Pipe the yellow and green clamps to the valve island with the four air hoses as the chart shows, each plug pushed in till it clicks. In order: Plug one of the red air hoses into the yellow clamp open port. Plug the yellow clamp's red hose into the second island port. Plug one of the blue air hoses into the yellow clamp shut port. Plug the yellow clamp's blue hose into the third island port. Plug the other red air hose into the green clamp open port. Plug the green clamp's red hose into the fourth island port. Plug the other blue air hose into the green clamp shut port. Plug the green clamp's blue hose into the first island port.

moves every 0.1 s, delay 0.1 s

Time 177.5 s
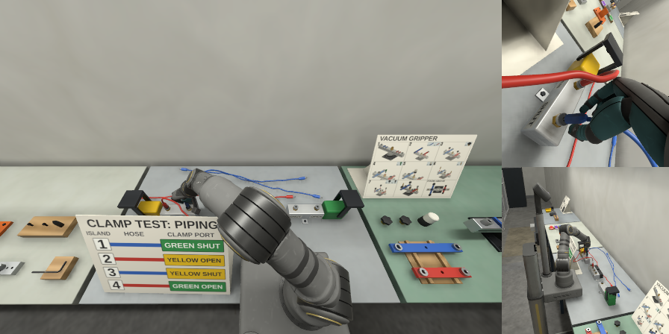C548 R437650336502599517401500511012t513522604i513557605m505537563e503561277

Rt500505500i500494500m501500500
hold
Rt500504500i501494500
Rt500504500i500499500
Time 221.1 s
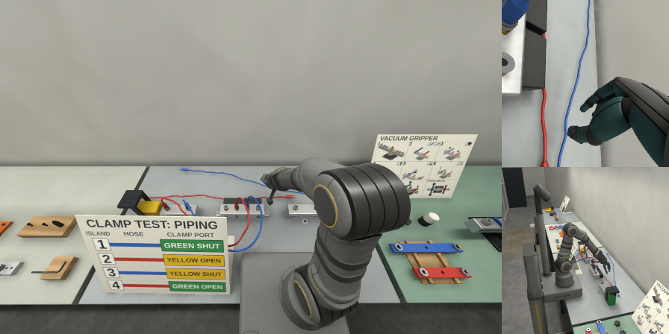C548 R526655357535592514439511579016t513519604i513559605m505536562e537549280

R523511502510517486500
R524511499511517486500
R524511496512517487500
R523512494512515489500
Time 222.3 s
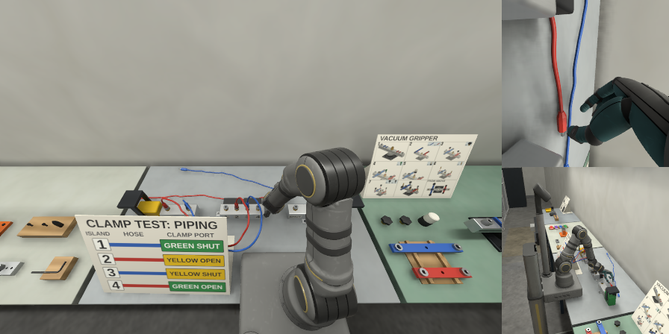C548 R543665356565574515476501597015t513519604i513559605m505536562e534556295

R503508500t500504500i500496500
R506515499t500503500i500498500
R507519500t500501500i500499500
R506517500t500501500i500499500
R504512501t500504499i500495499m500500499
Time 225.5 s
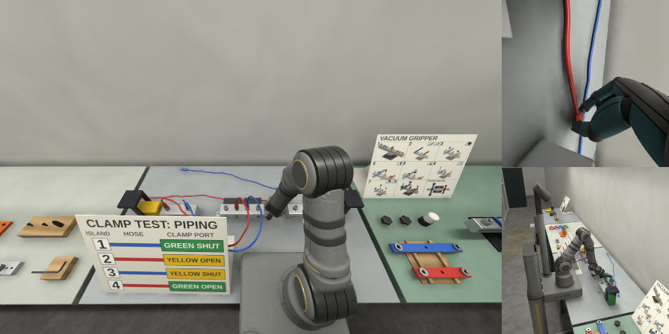C548 R546672356566574516476501597002t511528604i515548605m505536555e534560302

Rm500501498
Rt505519492i503484493
R500499500t503512496i501492497
R501492500498499499500t503512496m500501499
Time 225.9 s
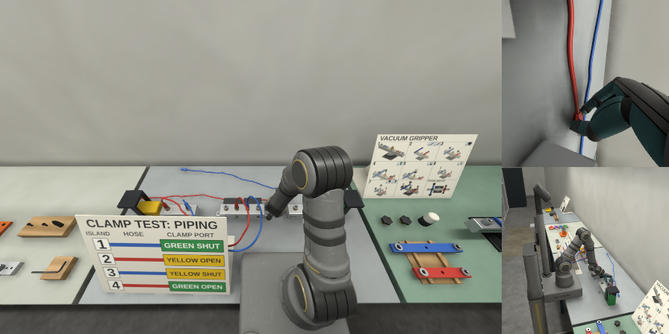C548 R546672356566574515476501597003t514527604i513548605m505537553e534560302

R501483499496499498500i502490497
R503475498492500495500
R504472496488501493500
R504473495484503490500
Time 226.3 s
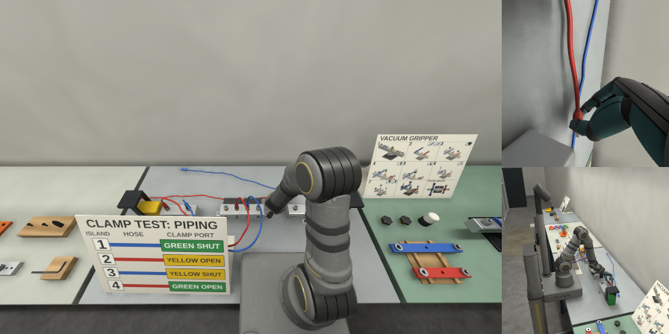C548 R547667355568572512475507597003t515528604i514550606m505538552e535557298

R505475493481503490500t500512496i501487495
R506476491479504492500
R507476489477505496500t500514495i502484494
R509475487477505502500t501517494i503482493
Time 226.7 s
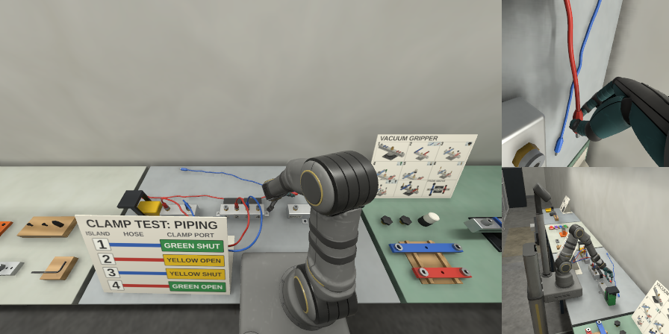C548 R549658352575566495481530594003t515528604i513549606m505538552e535553290

R510475487478504508500t501520492i504480491
R511476488481503513500t502522491i505478489
R512478490483502517500t502524489i505475487
R512480491485501519500
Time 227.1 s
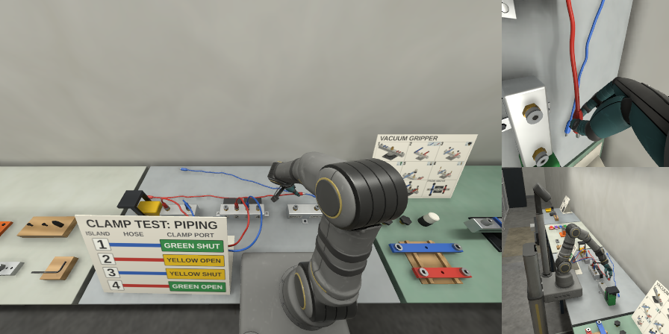C548 R551650347569568475481549585002t515528604i513549605m505538552e538550283

R512482493487499521500t501524489i505476488
R512483494489498522500
R512485494490497523500
R512486495490497523500
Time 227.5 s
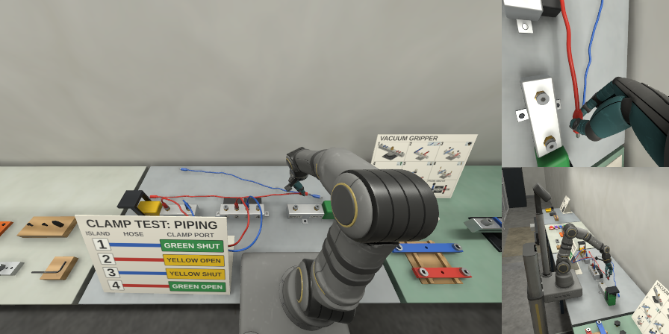C548 R555645344552578465468555577002t515529604i513549605m505538552e542548278

R512488496491496523500
R512489497491495523500
R512491497491494522500t500522491i504478489
R512491497491494522500t499518493i503481492
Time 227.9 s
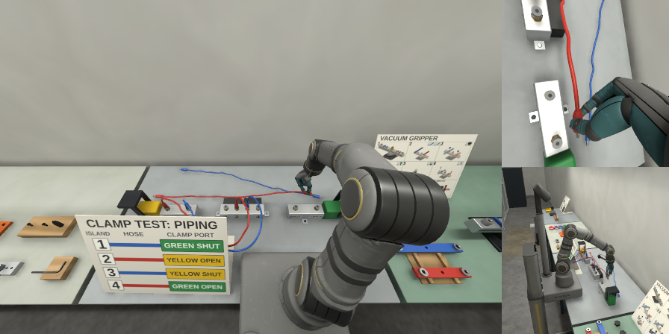C548 R558641342532585459451552570002t515529604i513549605m505538552e545548278

R512493497491493522500t499517493i503482492
R512493498491493522500t499510497i500488496
R513495498491493522500t502509497
R513496498491493522500i496488495
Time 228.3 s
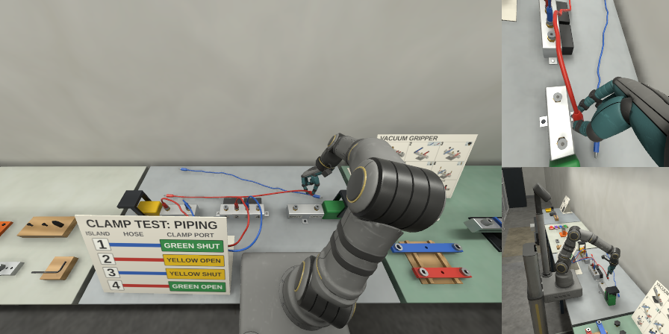C548 R561638341514586452433544560002t511529603i517549606m505538552e550551283

R513497498491492521500t505510497
R513497498491491521500t504512497
R513498498490491521500t502511497i502489496
R513500498490491521500
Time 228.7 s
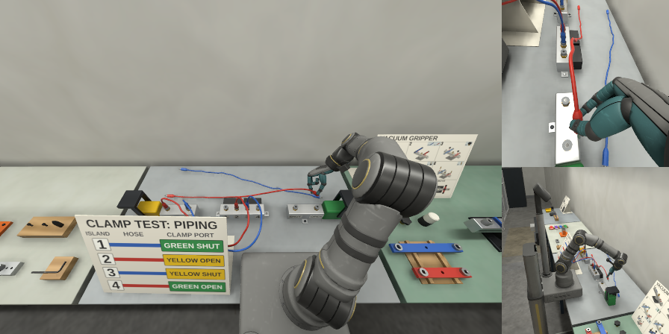C548 R564637340498583444419532549003t515528604i513549606m505538552e558556291

R512502498490491520500t499511496
R512504497491490520500t499512495i502487495
R512505497491490519500t499511496i502488496
R511507496491491518500
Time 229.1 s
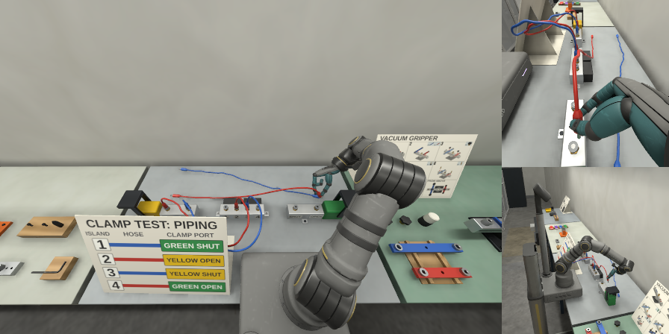C548 R568637339486574434409516537003t515528604i513549606m505538552e566564299

R510509496492492515500
R507512495494494512500
R505513495496495508500
R503510496
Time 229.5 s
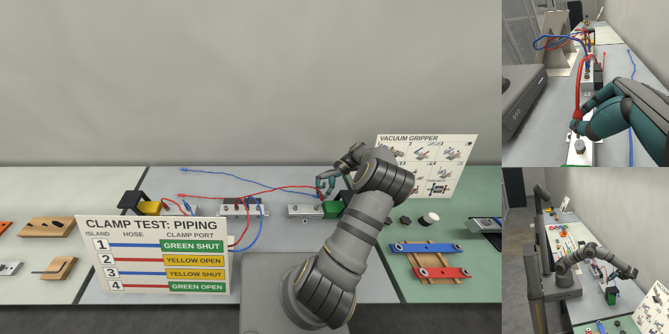C548 R571640337480566427404503528003t515528604i513550606m505538552e572574305

R501506497
R500502499
R500500500499500500500
hold
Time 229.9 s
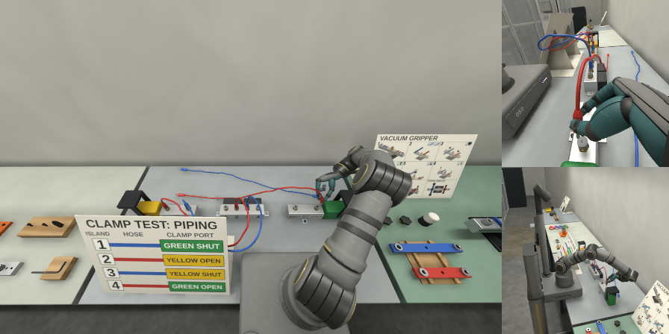C548 R571642336480564426404501526003t515528604i513550606m505538552e574577306

R500500500
Rt498510497
hold
hold
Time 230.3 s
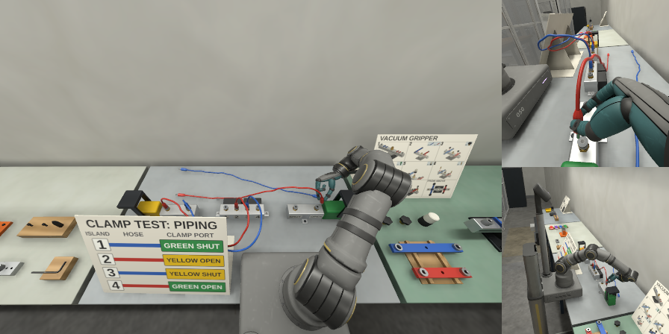C548 R571642336480564425404501526003t514528604i513550606m505538552e574577306

hold
hold
hold
hold
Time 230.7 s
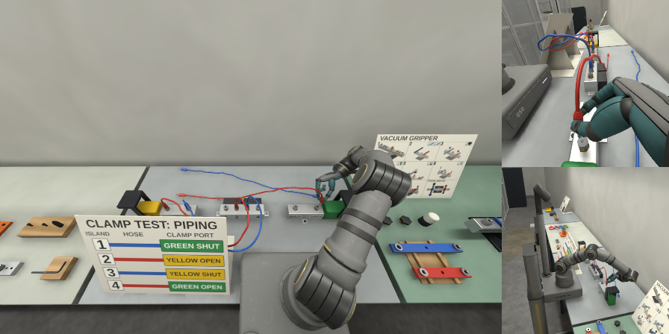C548 R571642336480564425404501526003t513528604i513549606m505538552e574577306

hold
hold
hold
hold
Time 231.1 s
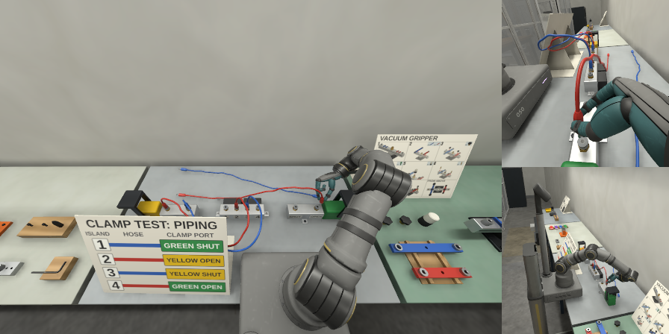C548 R571642336480564425404501526003t513528604i513549606m505538552e574577306

hold
hold
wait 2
Rt502511497
hold
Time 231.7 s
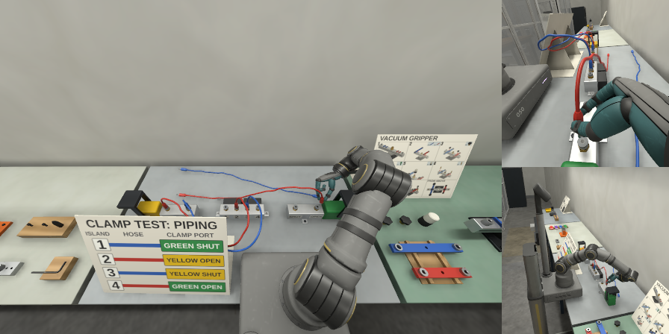C548 R571642336480564425404501526003t512528604i513549606m505538552e574577306

hold
hold
hold
hold
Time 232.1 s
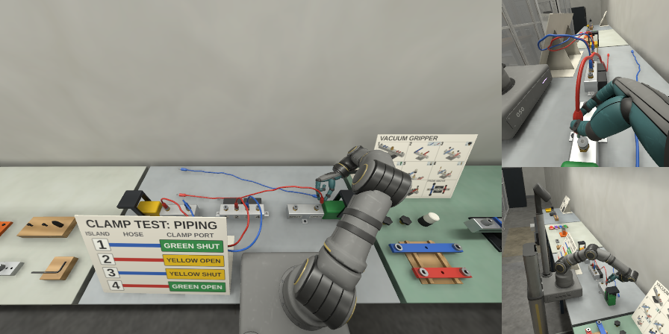C548 R571642336480564425404501526003t514528604i513549606m505538552e574577306

hold
hold
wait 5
Rt499511496i502488495
hold
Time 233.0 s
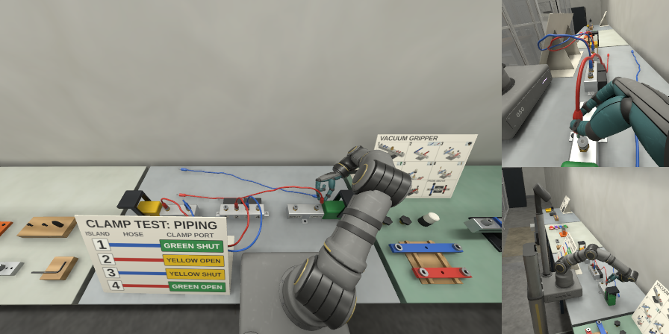C548 R571642336480564425404501526003t514528604i513549606m505538552e574577306

hold
hold
hold
hold
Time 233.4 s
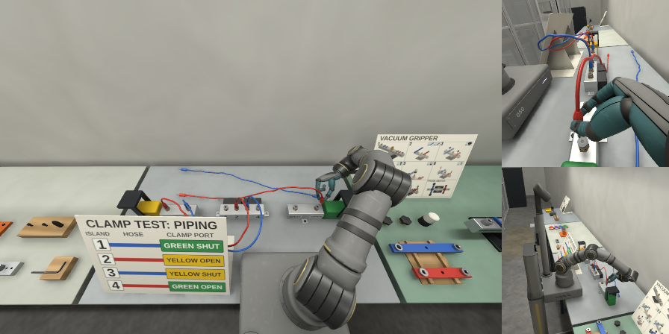C548 R571642336480564425404501526003t513528604i513549605m505538552e574577306

hold
hold
hold
hold
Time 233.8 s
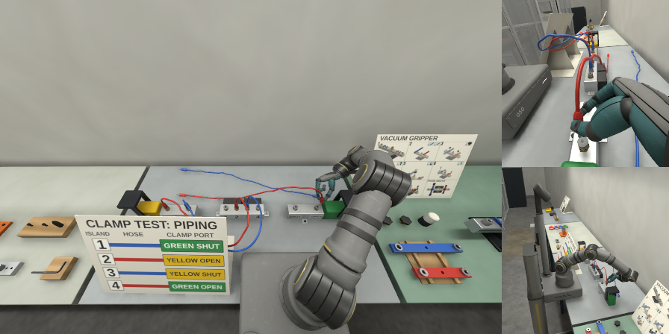C548 R571642336480564425404501526003t513528604i513549605m505538552e574577306

hold
hold
hold
hold
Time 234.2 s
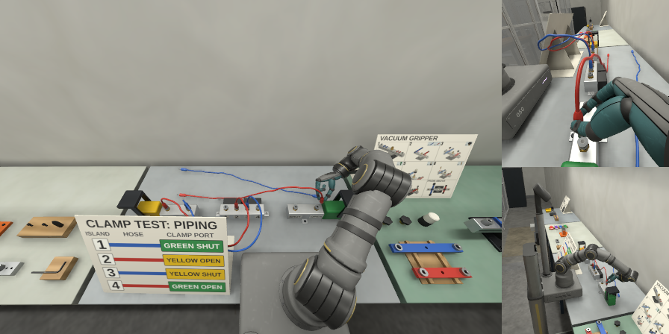C548 R571642336480564425404501526003t513528604i513549605m505538552e574577306

hold
hold
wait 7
R500501500501500503500
R501504500502500506500
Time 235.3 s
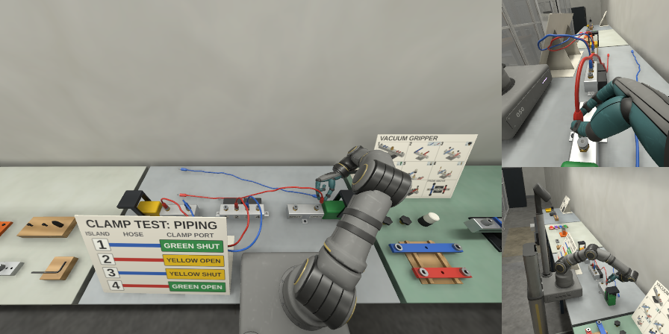C548 R571642336480564425404501526003t513528604i513549605m505538552e574577306

R501506499503500510500
R502508499503500512500
R501508499503500512500
R501508499503500510500
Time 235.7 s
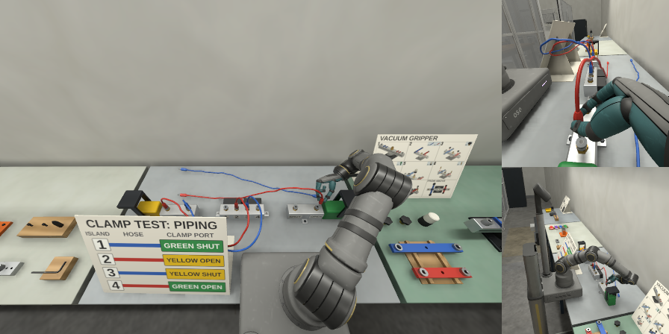C548 R571644336473563427404490526003t513528604i513549605m505538552e576579306

R500508500
R500508500501500503500
R500508500
R500507500
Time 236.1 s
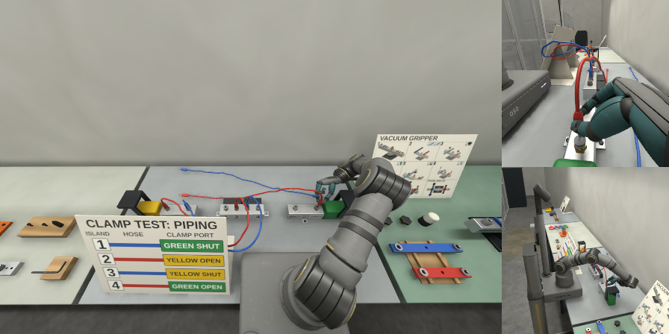C548 R571647336469563429405483526003t513528604i513549605m505538552e578583307

R500506500
R500504500
R500503500
R500503500
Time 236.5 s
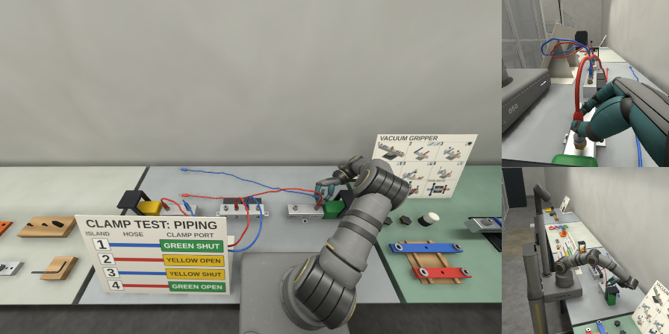C548 R571649336469563429405482526003t513528604i513549605m505538552e579584307

hold
Rt501512496i502487496
Rt501515495i503485494
Rt501517494i503482493
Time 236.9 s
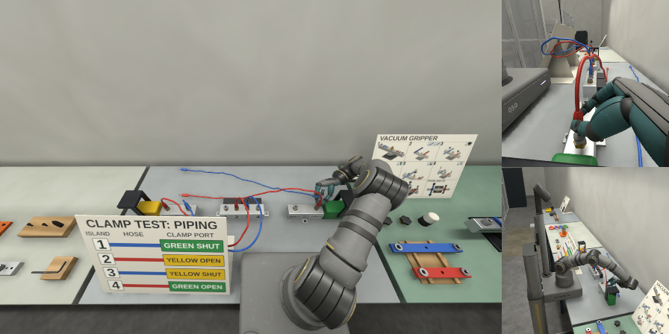C548 R571650336469563429405482526003t513528604i513549605m505538552e579585308

Rt501519493i503479491
Rt501522491i504477489
Rt502524489i505475487
hold
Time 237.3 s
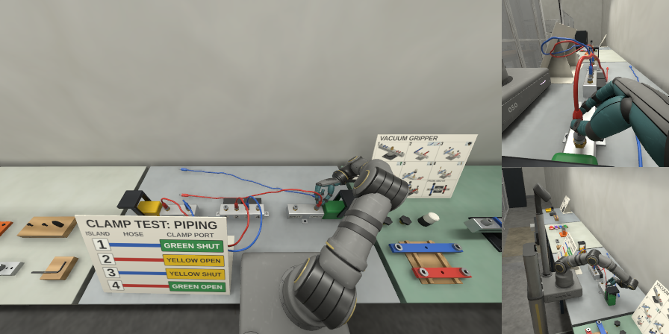C548 R571650336469563429405482526002t514529604i515549606m505538552e579585308

hold
R500502500
R500503500501500500500
R500502499506501498500
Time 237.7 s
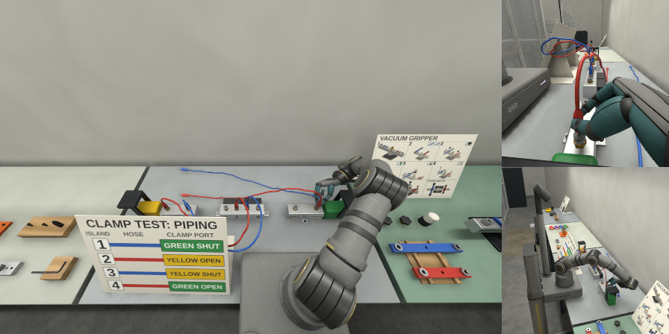C548 R571650336469563429405482526002t514529603i513549605m505538552e579585308

R500501499512502497500
R500500498518503495500
R500500497521504494500
R501500497522504494500
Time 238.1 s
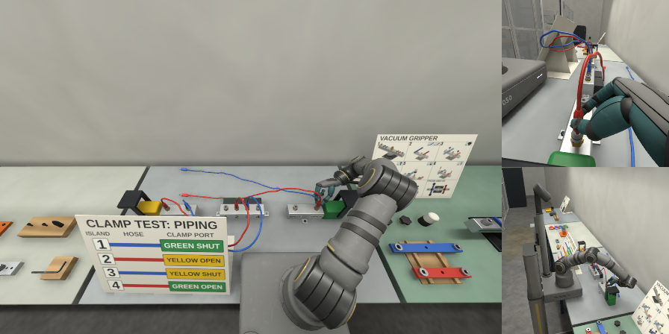C548 R571650336470573438405482526002t515530603i513550605m505538552e579580305

R501500497523504494500t500522490i505474487
R501499498523504494500
R500499498524505493500
R500499497524505493500
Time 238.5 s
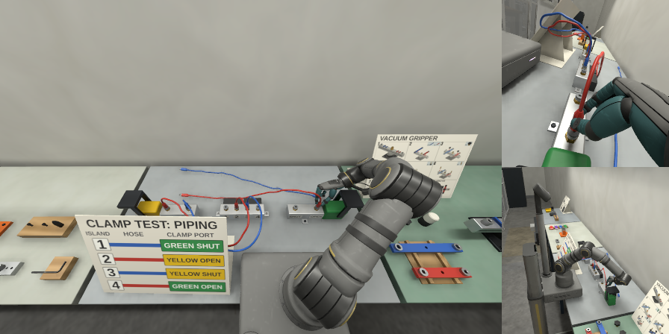C548 R571650336473588460405482526002t515530603i514549606m505538552e577570298

R500499497523505494500
R500500498521504494500
R500500498517503495500
R500501500511502497500
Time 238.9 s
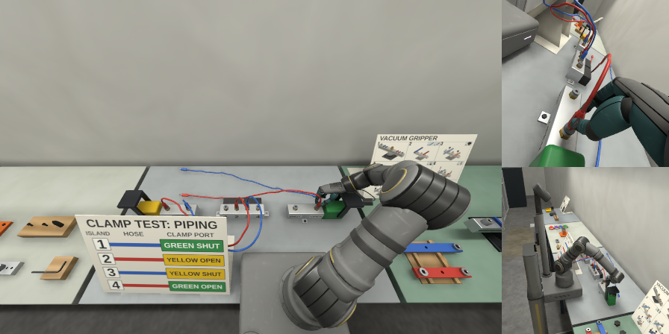C548 R571650335478596485405483526002t515530603i514549606m505538552e574562289

hold
Rt501523489i505473486
hold
hold
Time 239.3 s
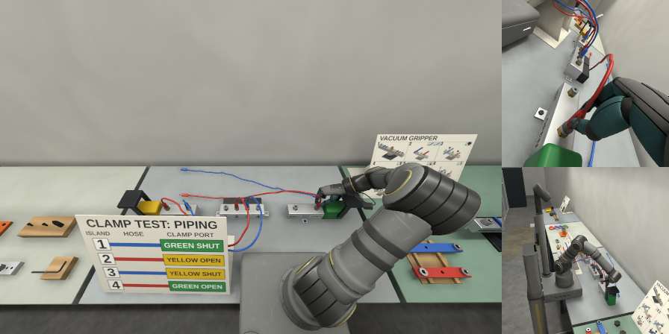C548 R571650335480598492405483526002t515530603i513549605m505538552e572560286

hold
R501501502t501524489i506472485
R502501503t501525489i506471485
R502503503t501525488
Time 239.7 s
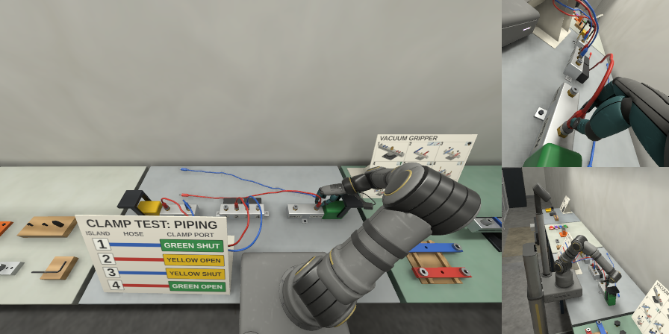C548 R571650335480598492405482526001t516530603i513549605m505538552e572560286

R502505503
hold
hold
hold
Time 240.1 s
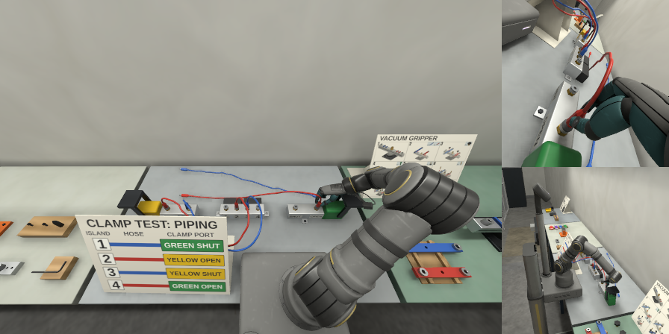C548 R572651336480598492405482526001t517530603i513550606m505538552e573560287

hold
hold
hold
hold
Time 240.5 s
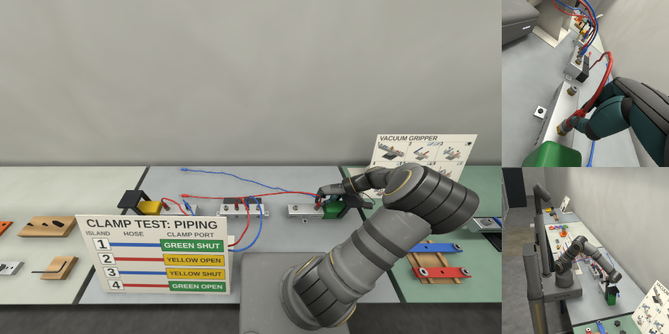C548 R572651336480598492405482526001t517530603i513550606m505538552e573560287

R501505501t500527487i507469482
R501507501i507468482
R501509501
R501510501
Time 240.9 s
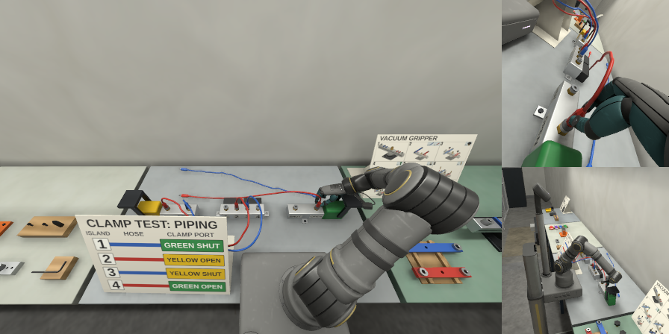C548 R572651336480598492405482526000t519531603i513550606m505538552e573560287

R501511501
R501512501
hold
hold
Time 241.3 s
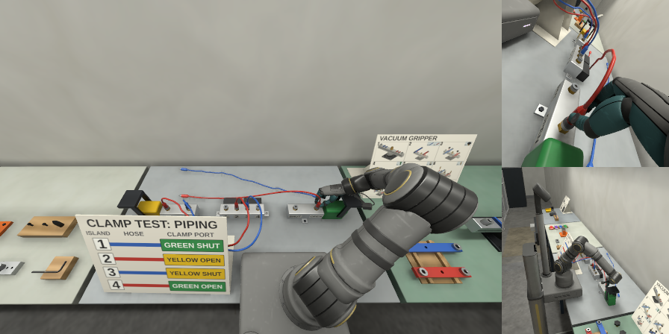C548 R572652336479598492405482526000t522533602i513550606m505538552e574561288

hold
R500509500
hold
hold
R500507500
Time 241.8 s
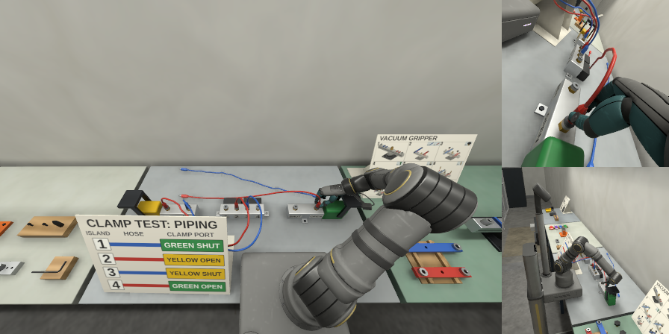C548 R572653337479598492405482526000t523534602i513550606m505538552e574561288

R501506500
hold
R502506500
R502508500
R502509500
R501511500
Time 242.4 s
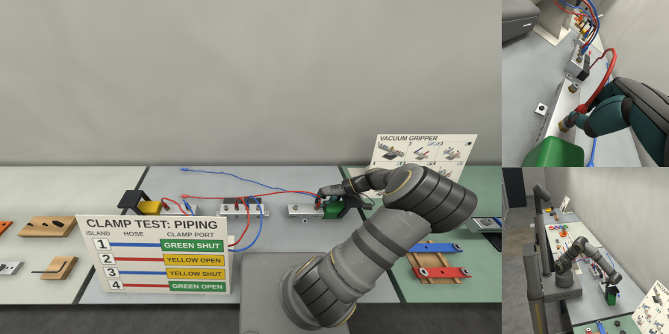C548 R572653336479598492405482526000t523535602i513551606m505538552e574561288

R501512500
hold
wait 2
R500510500t495525487i508464479
R500511500t494525486i508464478
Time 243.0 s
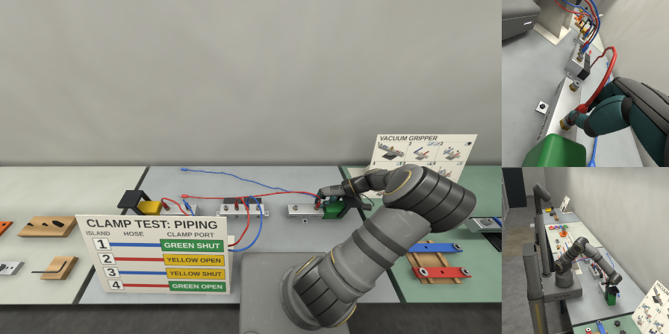C548 R573654337479598493405482526000t524535602i513551606m505538552e575562288

hold
Rt494525486i508463478
R500510500
hold
hold
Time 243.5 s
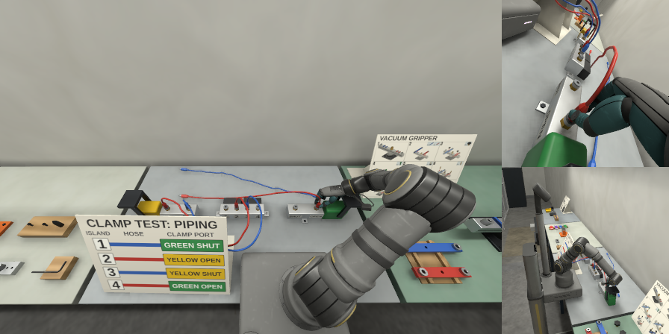C548 R573654337479598493405482526000t525536601i513551606m505538552e575562288

R499506500500500499500t493519491i507468483
R499503500t491512496i505474489
R499499500t491508498i504478492
R500497500t490506499i503481494
Rt490505499i503483494
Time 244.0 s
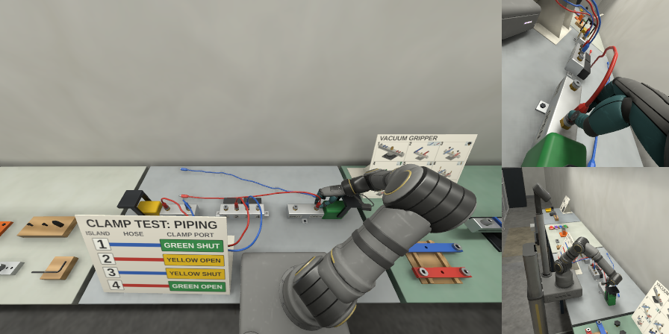C548 R572654337480598493405482526000t524534602i513551606m505538552e574562288

R500499500t493505499i503485495
Rt494502499i502490496m500499502
Rt492494501i500501498m500499503
Rt492488501i500508499m500498507
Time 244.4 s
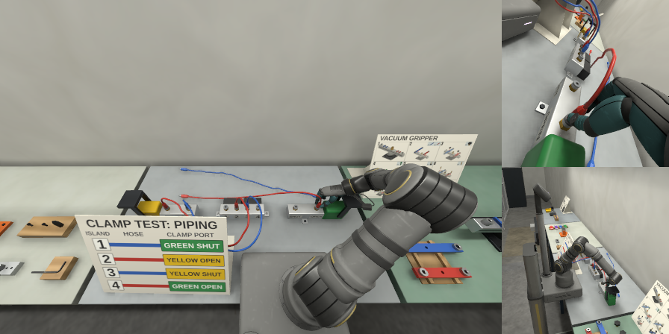C548 R572653336480598493405483526000t523532603i513550606m505538553e574561287

Rt491489501i500509499m500499508
Ri500509500
Rt498497500i500503500m500501503
R500500501
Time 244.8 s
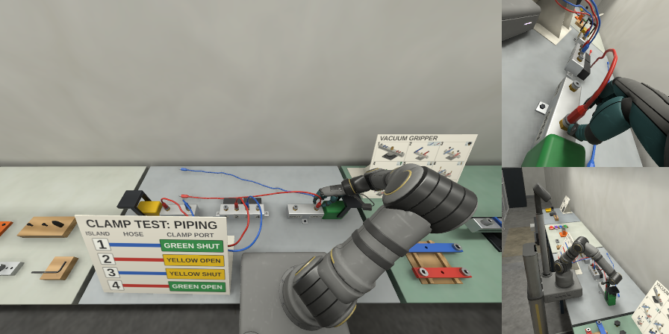C548 R572653336480598493405483526015t513520605i513559605m505536561e574561287

R500499501m500500501
R501496504
R502492507
R503488511
R503484514
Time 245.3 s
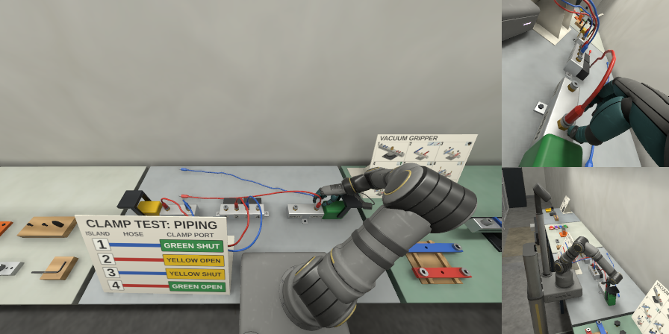C548 R573652337480598493405483526016t513519604i513560605m505536562e574561288

R503483515
R503484515
R503489511
R502494506
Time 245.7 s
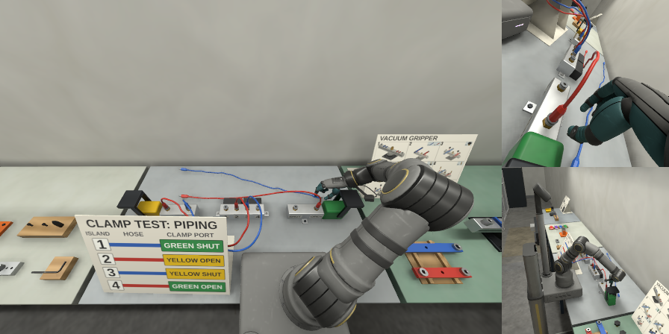C548 R574647342480598492405483526016t513519604i513560605m505536562e573561288

hold
hold
hold
B504500500
B515501500
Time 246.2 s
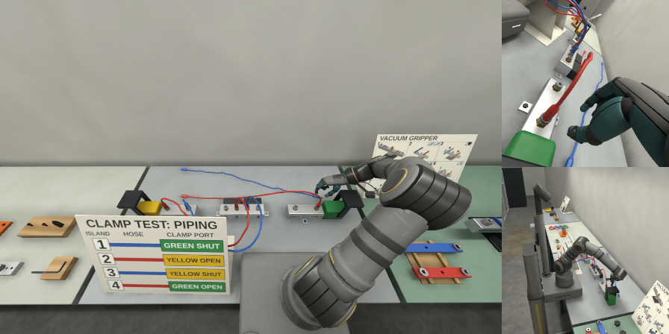C548 R574645343480598493405483526016t513519604i513560605m505536562e573562289

B526502500
B528502500
B517501500
R500499498
